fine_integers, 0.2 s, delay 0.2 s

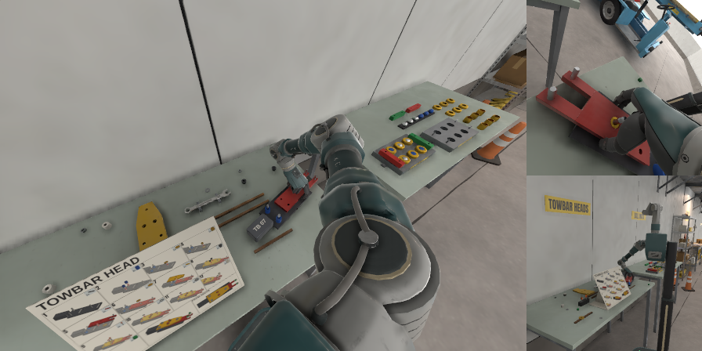R 356 -529 30, 0 3 -100, -100 -5 0, 66, tips 16 6 125, 23 87 125, 5 87 125, -10 43 56, -22 41 51. Base. Head -45 50. Camera 107 -60 751, 45 -45 -77, -71 -70 0
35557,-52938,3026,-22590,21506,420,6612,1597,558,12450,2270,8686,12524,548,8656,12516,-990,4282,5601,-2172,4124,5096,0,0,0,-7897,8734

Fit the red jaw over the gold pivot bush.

35536,-53003,2780,-22593,21476,411,7188,1664,229,12430,2274,8951,12520,545,8920,12511,-1004,4223,5619,-2104,4045,5171,-5,-15,0,-7892,8735
